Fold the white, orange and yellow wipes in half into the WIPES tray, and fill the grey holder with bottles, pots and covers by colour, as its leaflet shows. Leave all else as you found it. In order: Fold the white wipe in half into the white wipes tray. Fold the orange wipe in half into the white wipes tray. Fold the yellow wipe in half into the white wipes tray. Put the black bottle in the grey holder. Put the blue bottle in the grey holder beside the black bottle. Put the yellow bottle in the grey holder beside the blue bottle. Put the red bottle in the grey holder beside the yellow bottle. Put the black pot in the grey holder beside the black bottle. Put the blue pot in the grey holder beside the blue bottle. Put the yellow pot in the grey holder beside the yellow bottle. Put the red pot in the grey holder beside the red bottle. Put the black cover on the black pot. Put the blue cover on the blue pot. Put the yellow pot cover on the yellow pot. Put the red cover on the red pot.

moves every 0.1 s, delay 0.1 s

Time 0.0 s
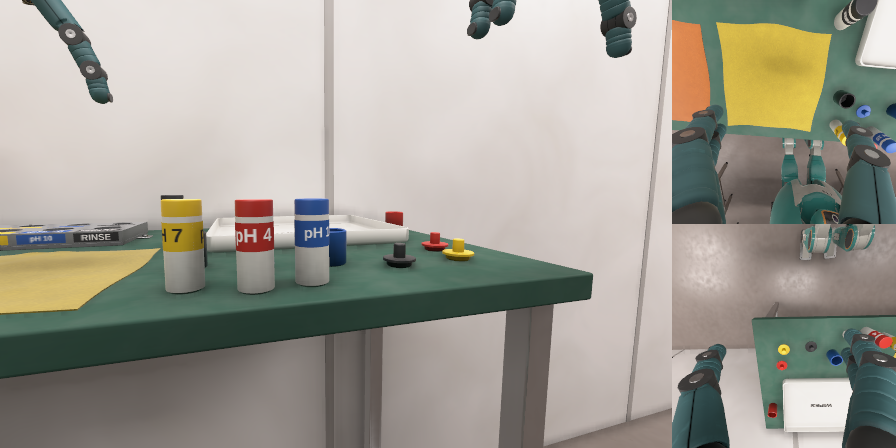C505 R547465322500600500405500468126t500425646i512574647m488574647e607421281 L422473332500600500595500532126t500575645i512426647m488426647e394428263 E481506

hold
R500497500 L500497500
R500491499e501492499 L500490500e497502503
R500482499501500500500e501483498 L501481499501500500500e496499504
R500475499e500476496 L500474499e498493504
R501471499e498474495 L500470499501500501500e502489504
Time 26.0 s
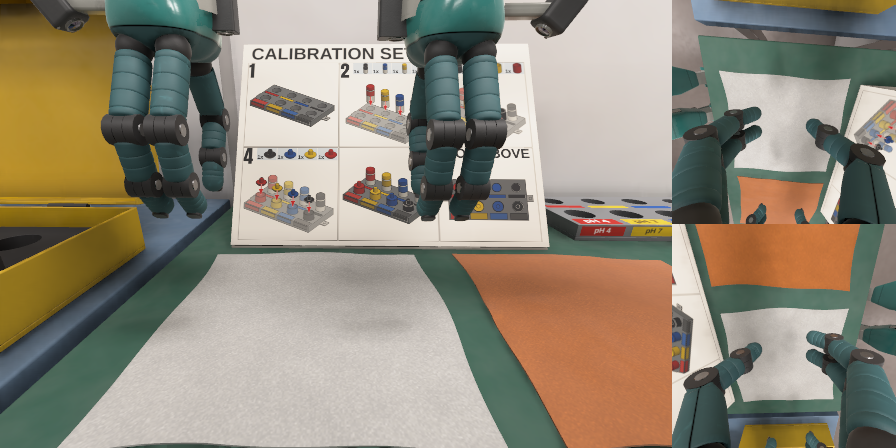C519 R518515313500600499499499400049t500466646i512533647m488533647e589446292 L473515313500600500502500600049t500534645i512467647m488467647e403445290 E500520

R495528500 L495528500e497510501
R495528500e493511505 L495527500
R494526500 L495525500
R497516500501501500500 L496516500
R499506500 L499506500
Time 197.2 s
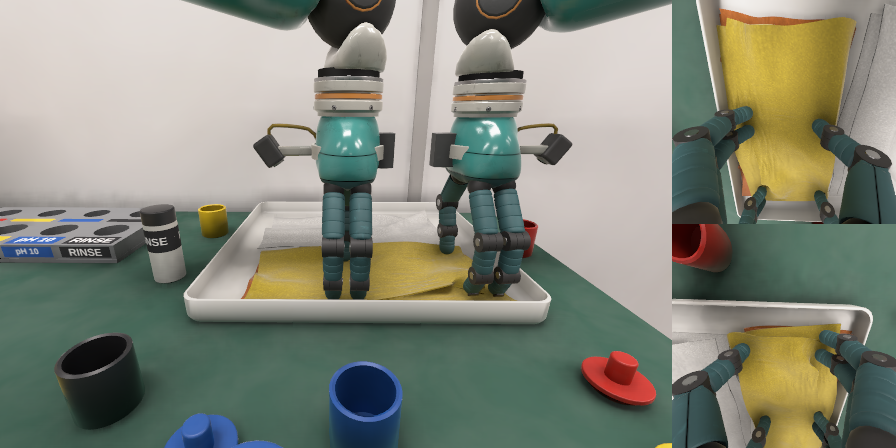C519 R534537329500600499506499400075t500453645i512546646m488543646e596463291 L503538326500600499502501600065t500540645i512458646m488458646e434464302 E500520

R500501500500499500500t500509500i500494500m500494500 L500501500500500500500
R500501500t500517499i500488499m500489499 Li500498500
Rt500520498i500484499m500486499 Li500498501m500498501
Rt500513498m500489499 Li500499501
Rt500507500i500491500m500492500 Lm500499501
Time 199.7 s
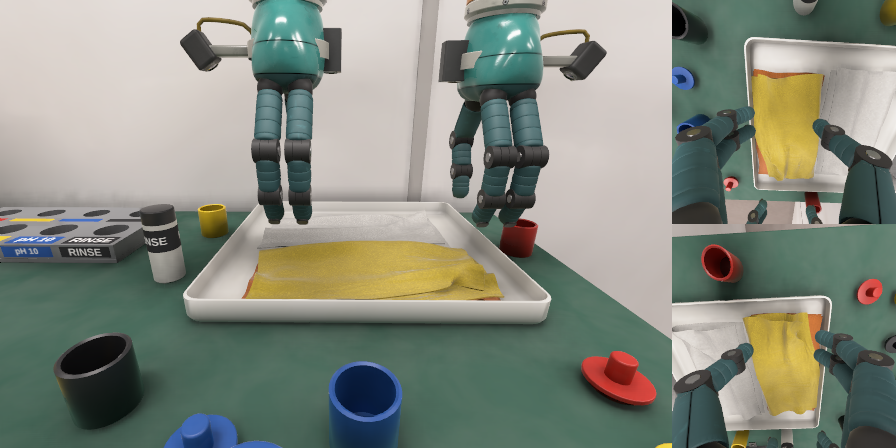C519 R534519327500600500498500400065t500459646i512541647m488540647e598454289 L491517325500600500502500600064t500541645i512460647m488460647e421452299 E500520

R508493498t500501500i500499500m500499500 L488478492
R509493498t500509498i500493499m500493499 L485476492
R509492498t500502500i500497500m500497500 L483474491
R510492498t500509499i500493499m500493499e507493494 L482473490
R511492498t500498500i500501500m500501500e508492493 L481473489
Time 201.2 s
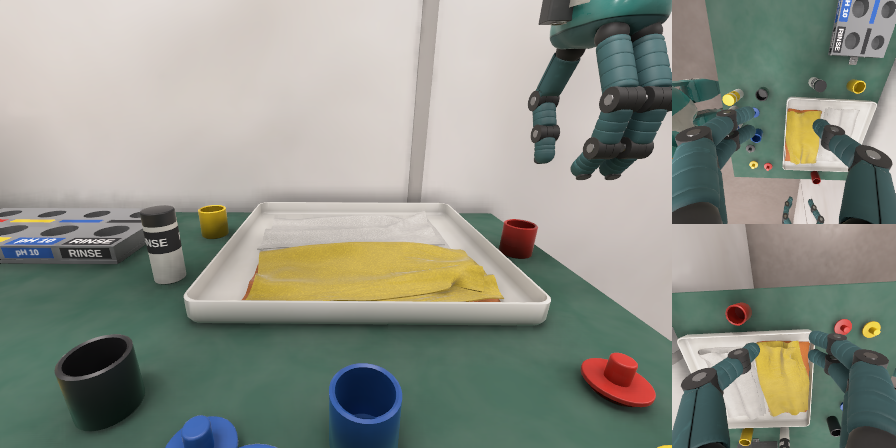C519 R553508324500600500498500400054t500464646i512535646m488535646e611448278 L457475307500600500502500600064t500541645i512460647m488460647e391433277 E500520

R513498500 L475479486
R512498500 L476481487
R511498500 L478483488
R511499500 L479485488
R510500500 L481487489
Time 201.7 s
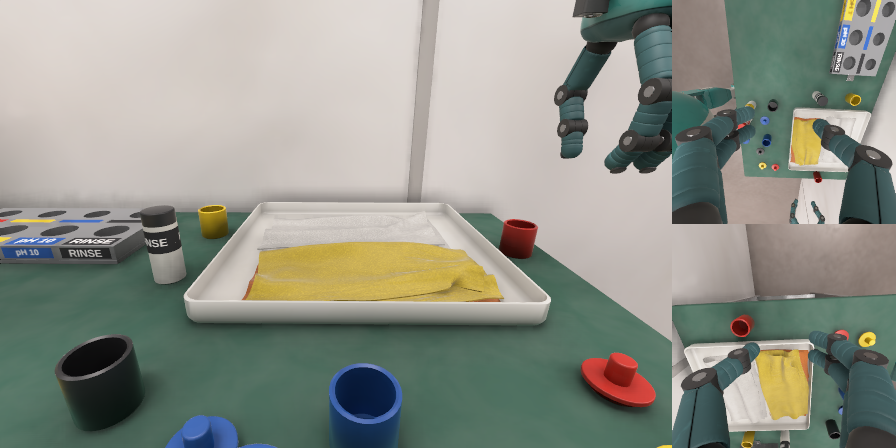C519 R559507324500600500498500400054t500464646i512535646m488535646e615448274 L444465300500600500502500600064t500541645i512460647m488460647e382432266 E500520

R508500500 L484490491
L491494495
hold
R500500500
hold
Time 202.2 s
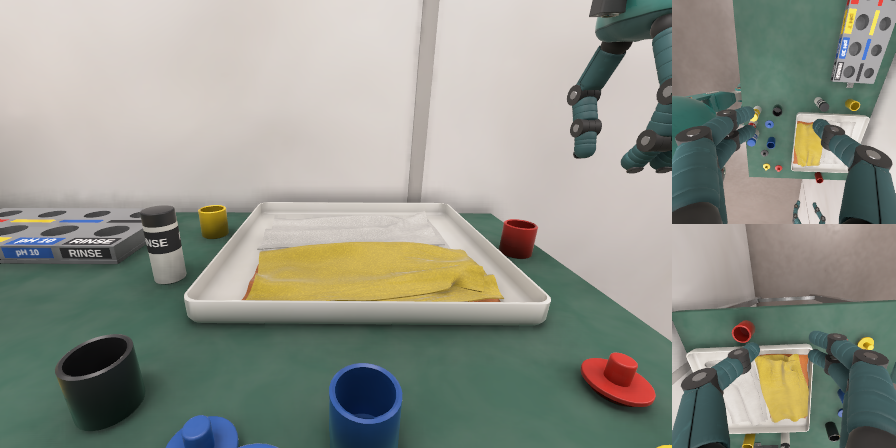C519 R562507324500600500498500400054t500464646i512535646m488535646e616448273 L438461296500600500502500600064t500541645i512460647m488460647e378431261 E500520

hold
B500502500
B500504500
B500508500
B501511500
B501514500
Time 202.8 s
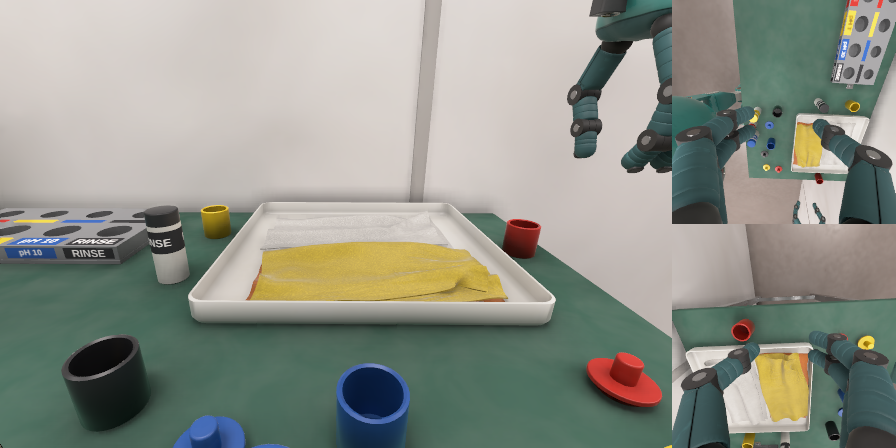C519 R562507324500600500498500400054t500464646i512535646m488535646e616448273 L438461296500600500502500600064t500541645i512460647m488460647e378431261 E500520

B501517501
B501520501
B501523501
B501525500
B501527501
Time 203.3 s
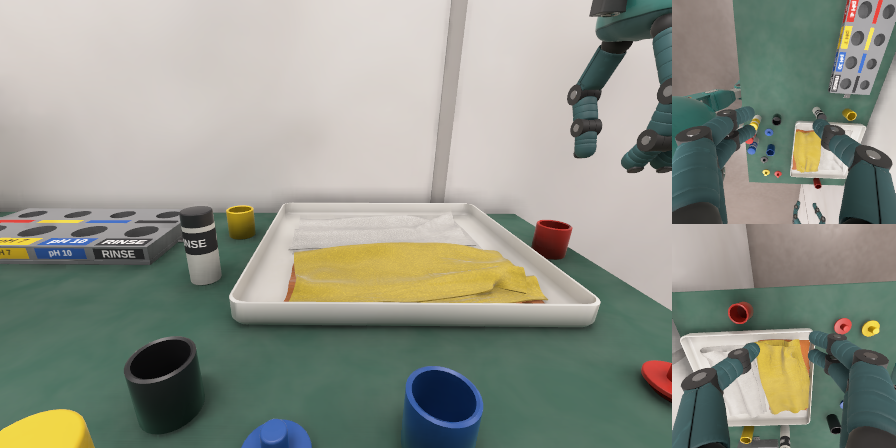C519 R562507324500600500498500400054t500464646i512535646m488535646e616448273 L438461296500600500502500600064t500541645i512460647m488460647e378431261 E500520

B501530501
B501532501
B502534500
B502535501
R500500501 B502537501
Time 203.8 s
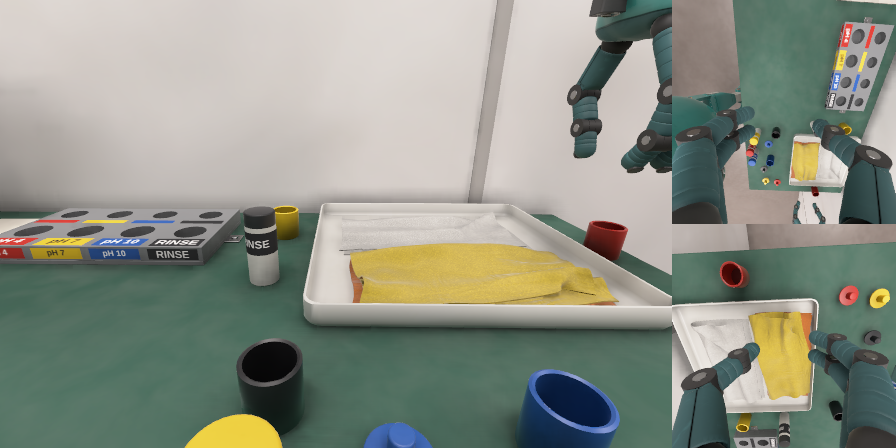C519 R562507324500600500498500400054t500464646i512535646m488535646e616448273 L438461296500600500502500600064t500541645i512460647m488460647e378431261 E500520

B501538501
B501539501
B502539501
B502539501
B502540501
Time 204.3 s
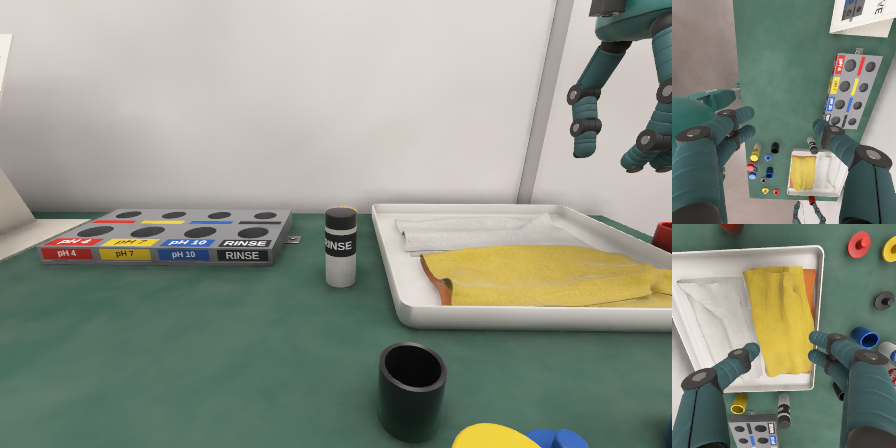C519 R562507324500600500498500400054t500464646i512535646m488535646e616448273 L438461296500600500502500600064t500541645i512460647m488460647e379431261 E500520

B502540501
B502539501
B501539501
B501538501
B502537501
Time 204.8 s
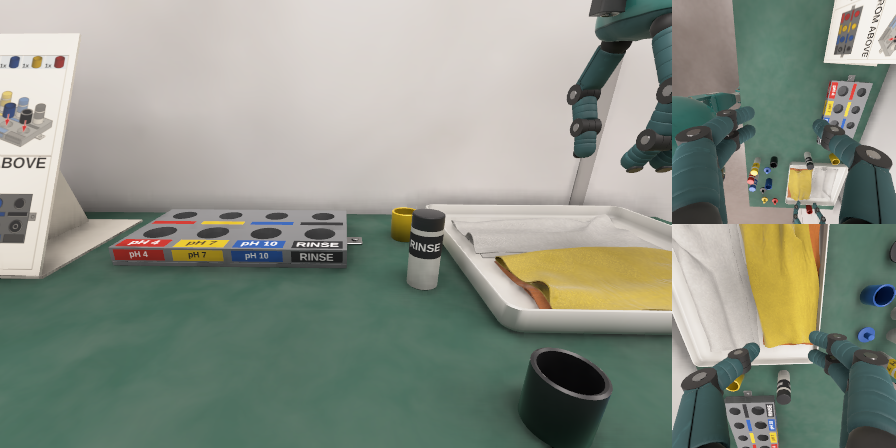C519 R562507324500600500498500400054t500464646i512535646m488535646e616448273 L438461296500600500502500600064t500541645i512460647m488460647e378431261 E500520

B502535501
B502533501
B501531501
B501530501
B501528500
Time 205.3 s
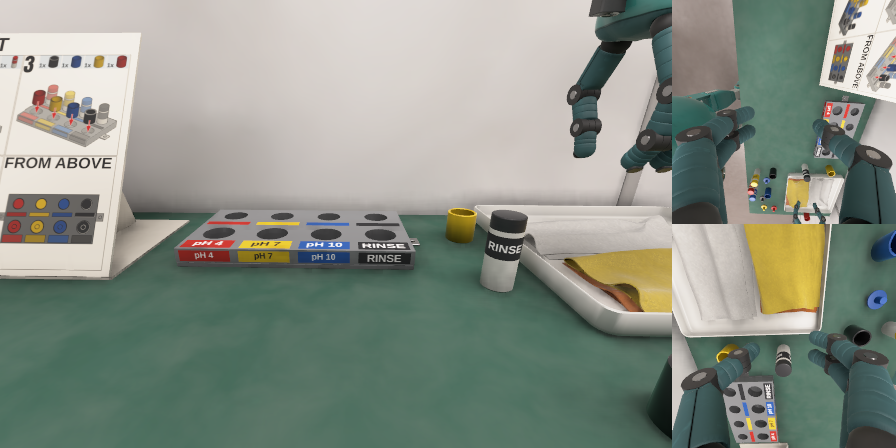C519 R562507324500600500498500400054t500464646i512535646m488535646e616448273 L438461297500600500502500600064t500541645i512460647m488460647e379431261 E500520

B501525500
B501522501
L501500500 B501519501
B501517500
B501514500
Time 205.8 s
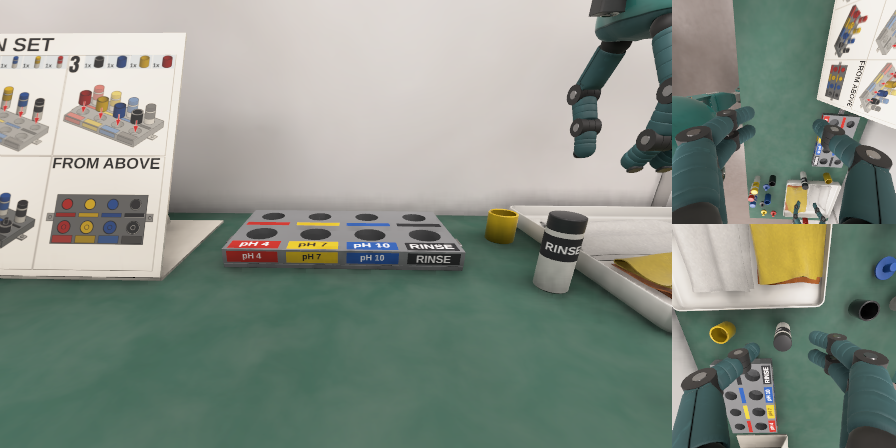C519 R562507324500600500498500400054t500464646i512535646m488535646e616448273 L438461296500600500502500600064t500541645i512460647m488460647e378431261 E500520

B500511500
B500507501
B500504500
hold
hold
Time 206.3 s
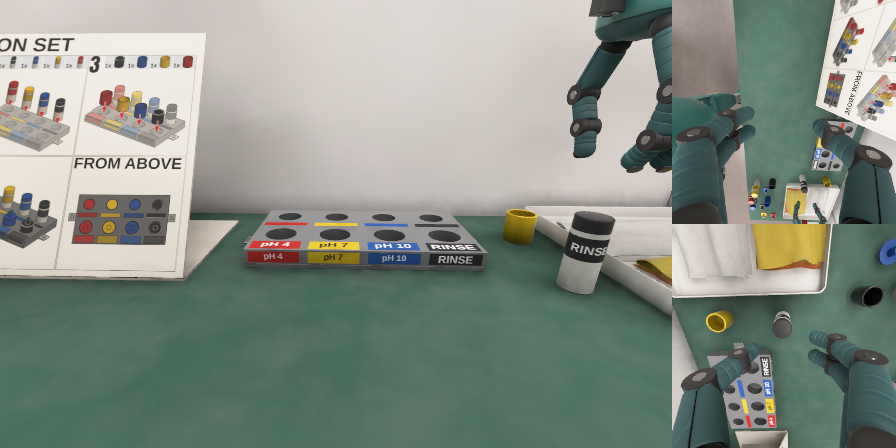C519 R562507324500600500498500400054t500464646i512535646m488535646e616448273 L438461296500600500502500600064t500541645i512460647m488460647e378431261 E500520

hold
hold
hold
E496500
E479500
E459500
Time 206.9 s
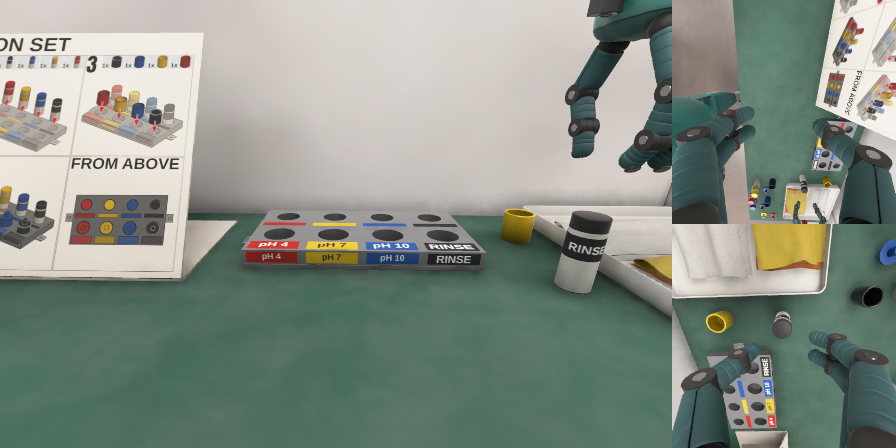C519 R561507324500600500499500400054t500464646i512535646m488535646e616448274 L437461296500600500501500600064t500541645i512460647m488460647e378431260 E499520

E449500
E460500
hold
hold
hold
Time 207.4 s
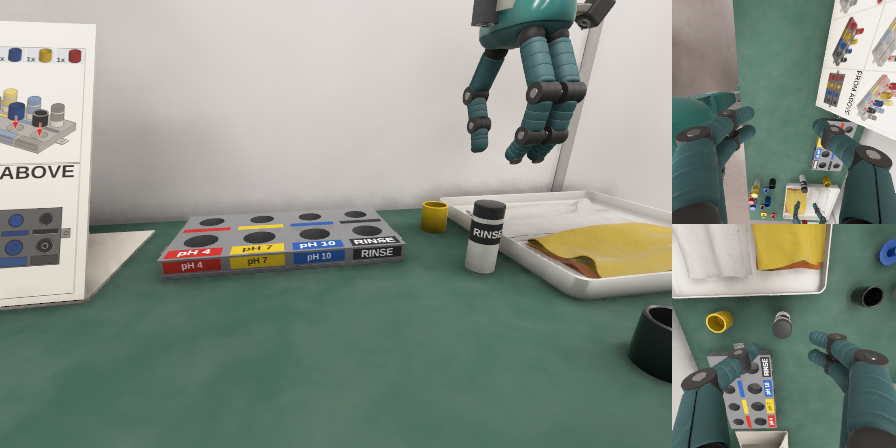C519 R541507335500600500518500402054t500464646i512535646m488535646e605448296 L425461283500600500482500598064t500541645i512460647m488460647e374431236 E488520

hold
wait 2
R500510501
R500520503
R500524503500499500500
R499523503t500504500i500496501m500496501
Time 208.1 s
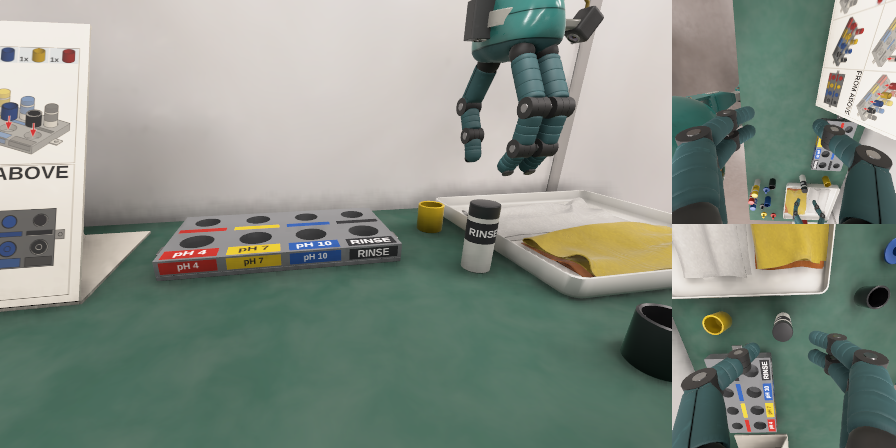C519 R541511336500600500519500402054t500464646i512535646m488535646e604450297 L425461282500600500481500598064t500541645i512460647m488460647e374431235 E488520

R499520502t500503499i500498500m500498500
R500517501t500507499i500495500m500495500
R500516500t500502500i500499500m500499500
R500516500t500505499i500496499m500496499
R500515500t500498500i500499500m500499500
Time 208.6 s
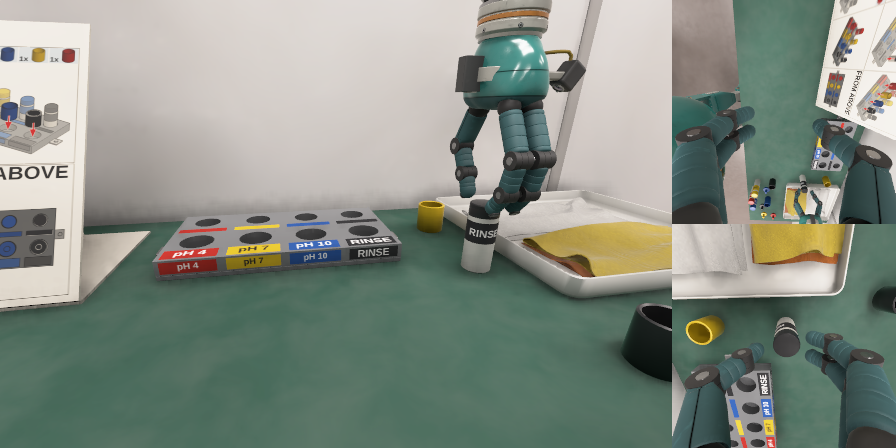C519 R541522336500600500520500402045t500470645i512531646m488531646e604454298 L425461282500600500481500598064t500541645i512460647m488460647e374431235 E488520

R500514500m500500501
R500509500i500501501m500501501
hold
hold
Rt500503501i500495500m500495500
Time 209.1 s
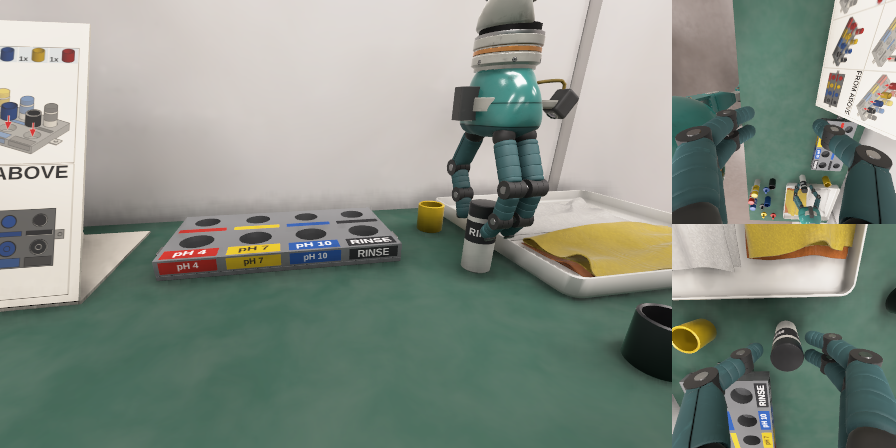C519 R540527336500600500520500402046t500468645i512531647m488531647e604457299 L425461282500600500481500598064t500541645i512460647m488460647e374431235 E488520

Rt500504501m500494500
Rt500505500i500494499m500494499
Rt500505500i500494500m500494500
Rt500506500i500495500m500495500
Rt500505500i500495500m500495500
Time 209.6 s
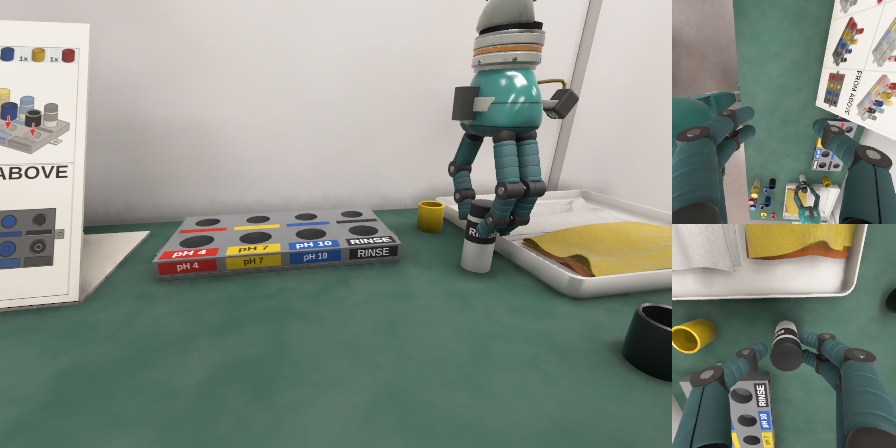C519 R540527336500600500520500402033t500474646i512524647m488523647e604457299 L425461282500600500481500598064t500541645i512460647m488460647e374431235 E488520

Rt500505500i500495500m500495500
Rt500505500i500495500m500495500
Rt500502500i500499500m500499500
Rt500505498i500496498m500496498
Rt500510496i500493497m500493497
Rt500512496i500491497m500491497
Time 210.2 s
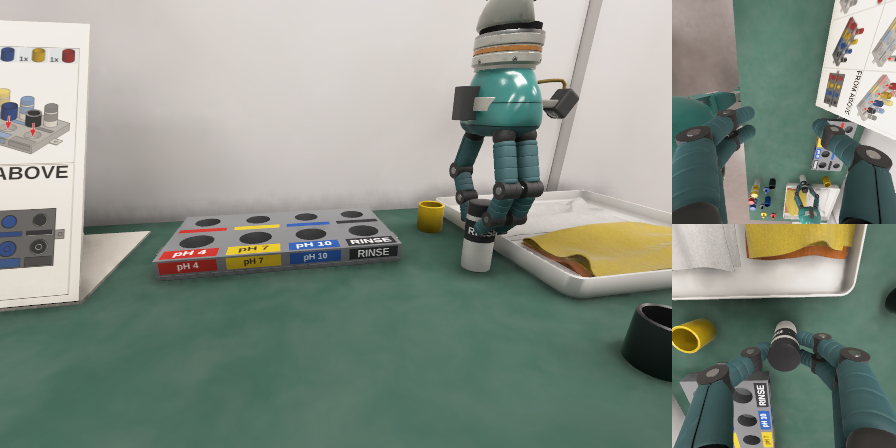C519 R541527336500600500520500402025t500478646i512521647m488519647e604457299 L425461282500600500481500598064t500541645i512460647m488460647e374431235 E488520

Rt500511496
Rt500511496i500491497
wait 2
R499492500
R498485501
R497482502
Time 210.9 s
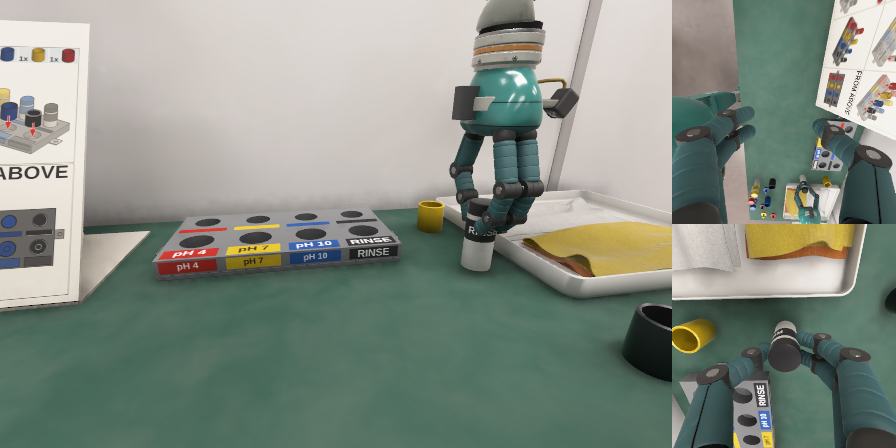C519 R540526336500600500520500402024t500479645i512520646m488519646e604456298 L425461282500600500481500598064t500541645i512460647m488460647e374431235 E488520

R495483503
R492486505
R488489507
R482491510e482496510
R477493512e477496512
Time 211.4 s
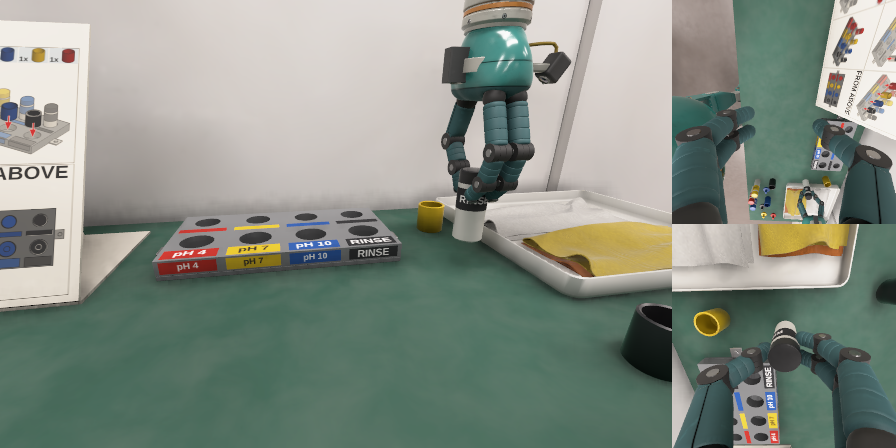C519 R537518339500600500520500402024t500479645i512520646m488519646e601454300 L425461282500600500481500598064t500541645i512460647m488460647e374431235 E488520

R473494515
R472494517
R473496519
R474498519
R476499520
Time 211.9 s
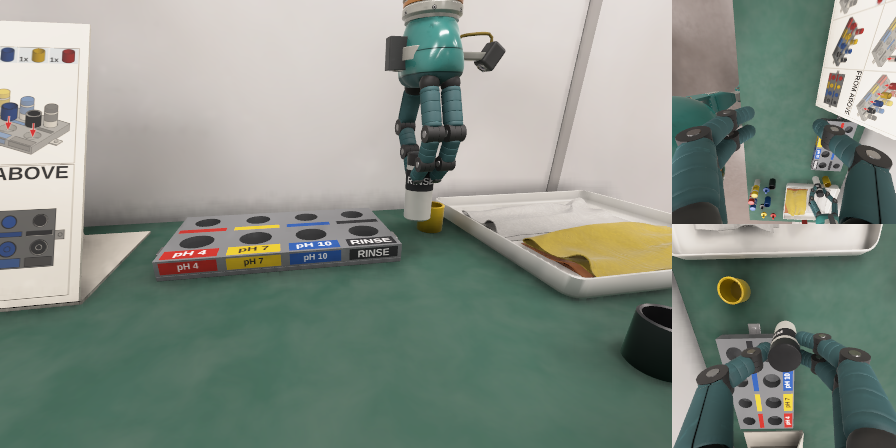C519 R523515347500600500520500402024t500479645i512520646m488519646e586454307 L425461282500600500481500598064t500541645i512460647m488460647e374431235 E488520

R478499522
R481500523
R482502523
R484502522
R486502520
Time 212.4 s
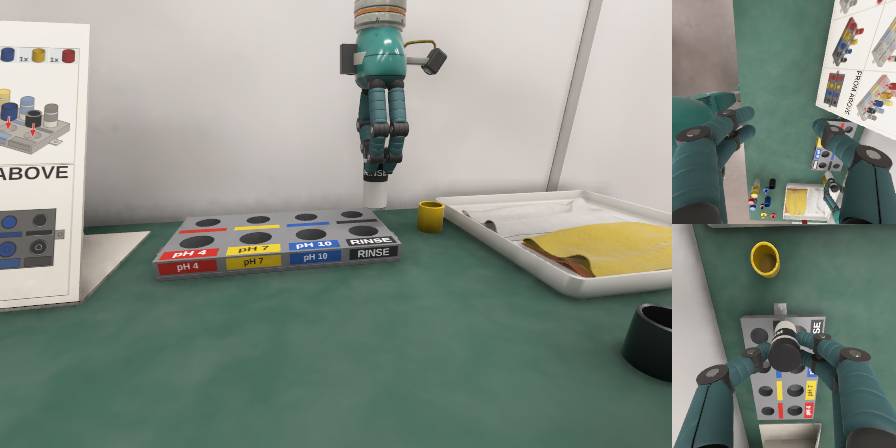C519 R512515359500600500520500402024t500479645i512520646m488519646e570456312 L425461282500600500481500598064t500541645i512460647m488460647e374431235 E488520

R490502517
R492504515
R494508512
R496511509
R499508505
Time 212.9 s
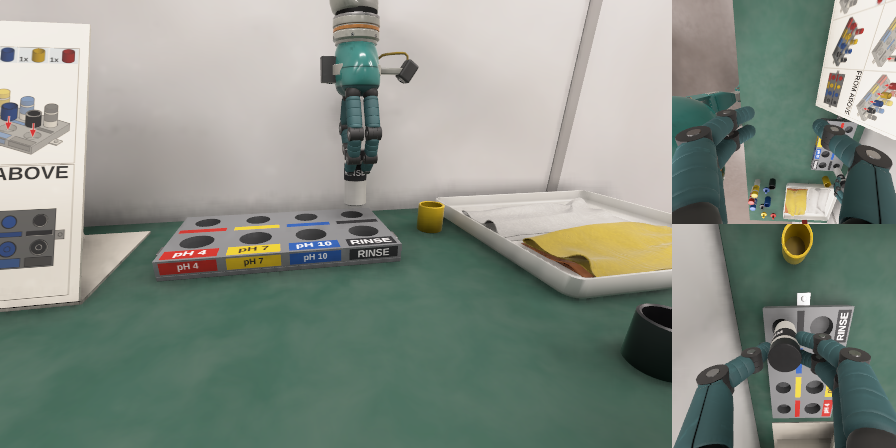C519 R506518368500600500520500402024t500479645i512520646m488519646e557459313 L425461282500600500481500598064t500541645i512460647m488460647e374431235 E488520

hold
hold
R500500500
hold
hold
R499502499
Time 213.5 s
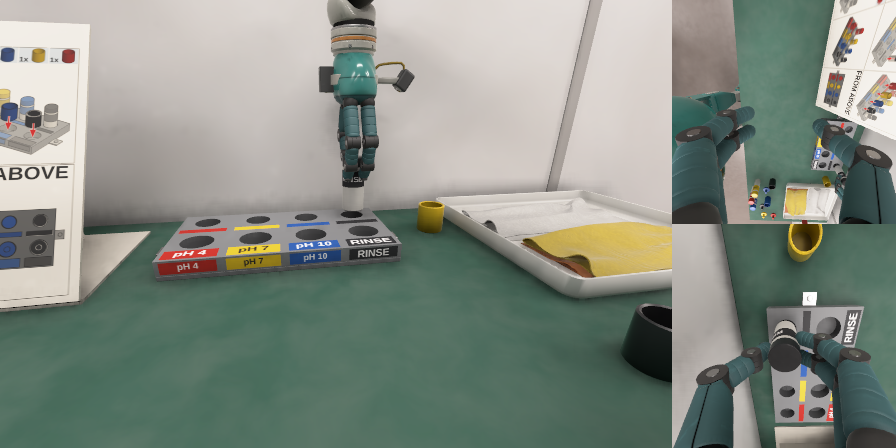C519 R506520369500600500520500402024t500479645i512520646m488519646e555460313 L425461282500600500481500598064t500541645i512460647m488460647e374431235 E488520

R498503498
R499505499
R500505500
R500505500
R500504500
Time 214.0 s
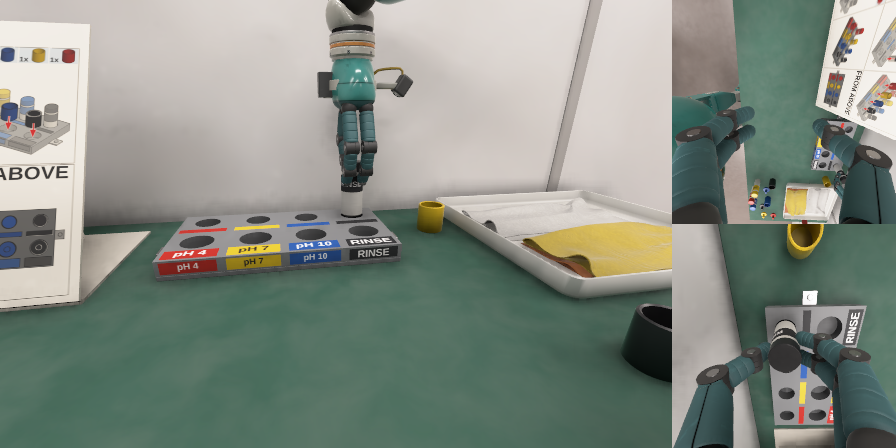C519 R506522369500600500520500402024t500479645i512520646m488519646e555461313 L425461282500600500481500598064t500541645i512460647m488460647e374431235 E488520

R500505500
R500505500
R500505500
R500505500
R500506500
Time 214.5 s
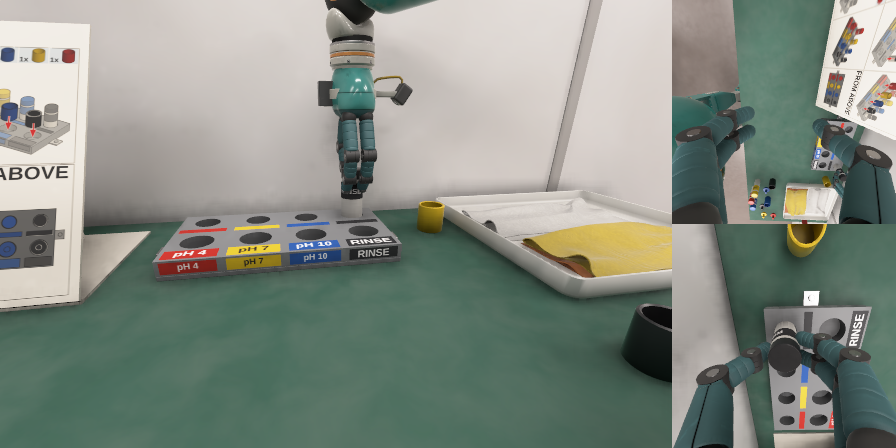C519 R506524369500600500520500402024t500479645i512520646m488519646e555462313 L425461282500600500481500598064t500541645i512460647m488460647e374431235 E488520

R500506500
R500506500
R500505500
R500505500
R500505500
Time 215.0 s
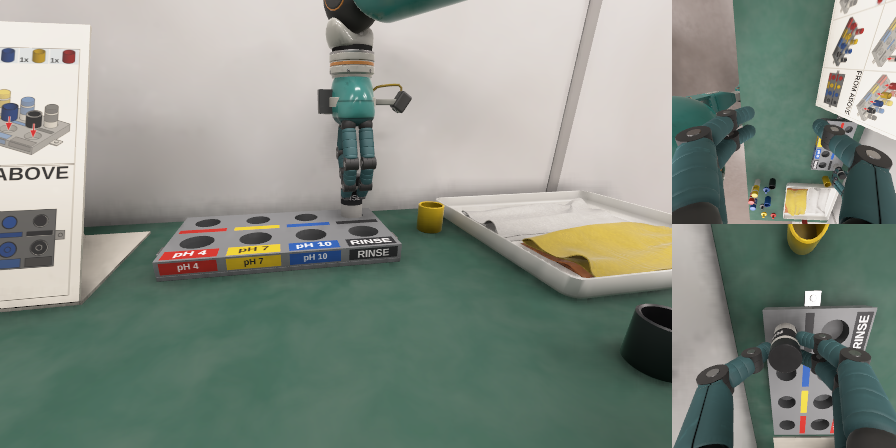C519 R506526369500600500519501402023t500479645i512520646m488519646e555464313 L425461282500600500481500598064t500541645i512460647m488460647e374432235 E488520

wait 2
R500503500
R500502500
R500501500
R500500500
R500498500
hold
R500498500
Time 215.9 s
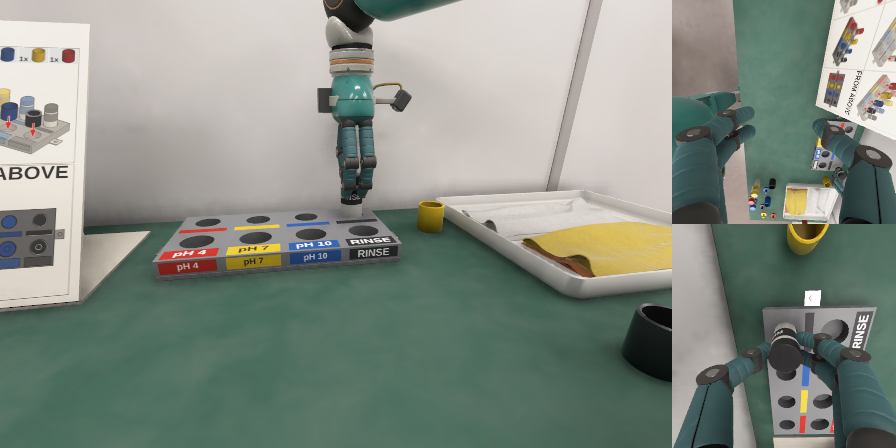C519 R506526369500600500520500402023t500479645i512520646m488519646e555463313 L425461282500600500481500598064t500541645i512460647m488460647e374431235 E488520

hold
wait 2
R500501500
R500502500
R500504500
R500504500
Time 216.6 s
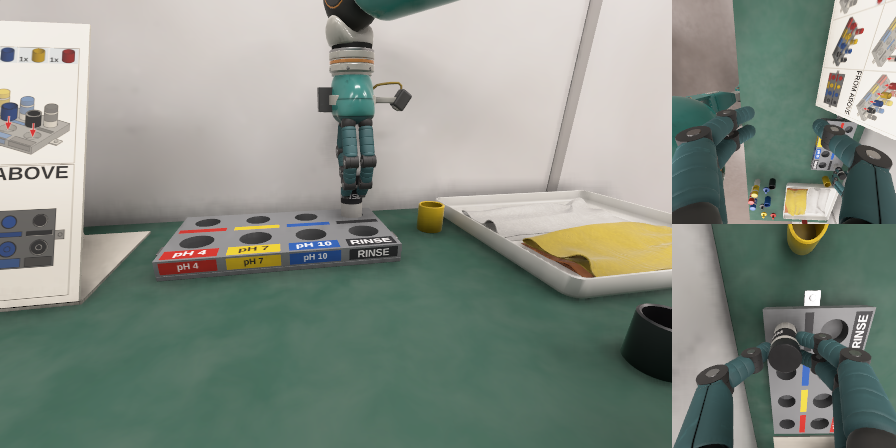C519 R506526369500600500520500402023t500479645i512520646m488519646e555463313 L425461282500600500481500598064t500541645i512460647m488460647e374431235 E488520

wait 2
R500502500t500507498i500493498m500493498
R500501500t500502499i500498499m500498499
Rt500499500i500501500m500501500
R500500500t500498500i500502500m500502500
R500492500t500497500i500503500m500503500
R500483500t500496500i500504500m500504500
